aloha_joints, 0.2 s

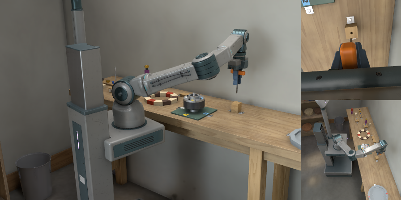R joints 64 71 98 85 110 -100 -75, 576 -194 157, -2 2 -100, 99 15 -2, 17. Torso joints 435. Base. Camera -892 -1448 720, 57 76 -32, 79 -61 -4
[1.111, 1.237, 1.703, 1.479, 1.919, -1.740, -1.306, 0.15, 0.435, 0.000, 0.000, 0.000]

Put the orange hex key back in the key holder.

[1.121, 1.268, 1.680, 1.519, 1.886, -1.701, -1.315, 0.00, 0.433, 0.000, 0.000, 0.000]
